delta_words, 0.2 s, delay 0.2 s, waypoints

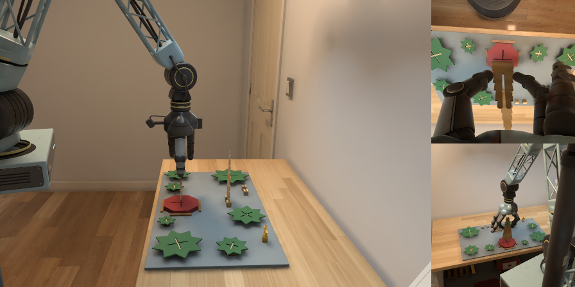R -99 374 1007, 0 100 2, -8 -2 100, 40, tips 0 -33 176, 30 107 171, 0 31 178, -30 94 176. Camera 529, 1 29 96, 100 -3 0

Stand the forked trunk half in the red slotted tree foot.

R right 1 down 13 close 14t500512497i500501500m500483495r500500500
